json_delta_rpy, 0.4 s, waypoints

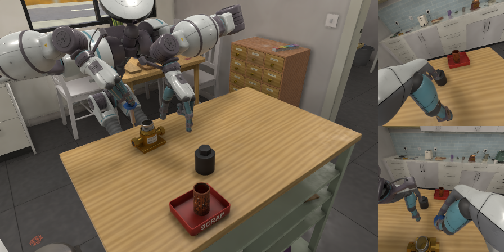R 615 -317 1085, 15 47 -87, 95 -30 0, 3, tips 22 39 153, 24 69 155, 9 56 79. L 722 -207 999, -3 -24 -97, -99 -12 6, 67, tips 21 2 153, 21 -117 155, 8 -54 92. Camera 1337 -715 1463, -63 58 -52, 69 72 -3

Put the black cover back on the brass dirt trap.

{"right": {"position": {"x": -22.5, "y": 60.4, "z": -7.8}, "rotation": {"roll": 0.7, "pitch": 0.1, "yaw": 19.6}, "grip": 0.00, "thumb": {"thumb_x": 3.3, "thumb_y": 17.1, "thumb_z": -5.1}, "index": {"index_x": 2.9, "index_y": -16.7, "index_z": -5.8}, "middle": {"middle_x": 0.0, "middle_y": -0.8, "middle_z": 0.3}}, "left": {"position": {"x": 106.5, "y": 12.3, "z": -1.5}, "rotation": {"roll": 11.8, "pitch": -0.9, "yaw": 11.8}, "thumb": {"thumb_x": 0.1, "thumb_y": 0.5, "thumb_z": 0.0}, "index": {"index_x": 0.1, "index_y": -0.5, "index_z": 0.0}, "middle": {"middle_x": 0.0, "middle_y": 0.4, "middle_z": -0.3}}}
